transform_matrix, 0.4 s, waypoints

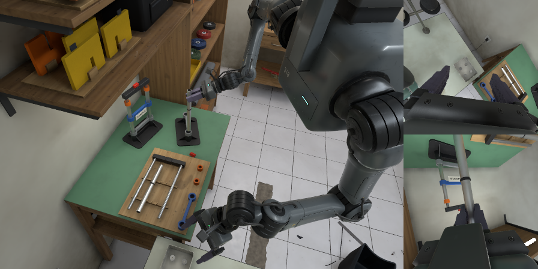R 342 -407 307, 91 -2 -41, 3 100 0, 19. L 410 269 313, 54 1 -84, 31 -93 19, 94. Base. Camera 473 563 1088, -14 -67 -73, -99 15 5
right matrix: -0.409 0.027 0.912 0.342 0.016 1.000 -0.023 -0.407 -0.912 0.005 -0.409 0.307; gripper: 0.019
left matrix: 0.782 0.314 0.538 0.410 0.369 -0.929 0.006 0.269 0.502 0.194 -0.843 0.313; gripper: 0.094
base: 0.000 0.000 0.000

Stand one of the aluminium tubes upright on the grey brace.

right matrix: -0.407 0.027 0.913 0.343 0.005 1.000 -0.028 -0.407 -0.913 -0.007 -0.407 0.277; gripper: 0.000
